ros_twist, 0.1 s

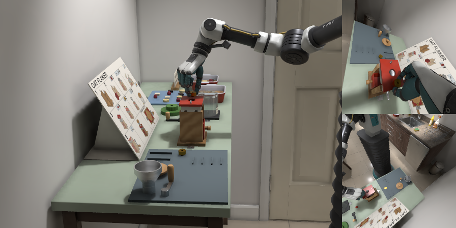R 476 -544 170, 0 0 -100, 81 59 0, 11, tips 15 29 124, 15 66 126, 7 43 74, -10 40 66, -21 39 59. Base. Camera 728 986 609, -10 -94 -32, -99 12 -4

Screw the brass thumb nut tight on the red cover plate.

twist: {linear: {x: 0.007, y: 0.001, z: -0.002}, angular: {x: 0.00, y: 0.00, z: 0.00}}
gripper: {position: 0.000}
thumb: {thumb_x: 0.001, thumb_y: -0.012, thumb_z: 0.001}
index: {index_x: 0.008, index_y: -0.049, index_z: 0.002}
middle: {middle_x: 0.000, middle_y: 0.000, middle_z: 0.000}
ring: {ring_x: 0.000, ring_y: 0.000, ring_z: 0.000}
little: {little_x: 0.000, little_y: 0.000, little_z: 0.000}
cmd_vel: {linear: {x: 0.000, y: 0.000}, angular: {z: 0.00}}
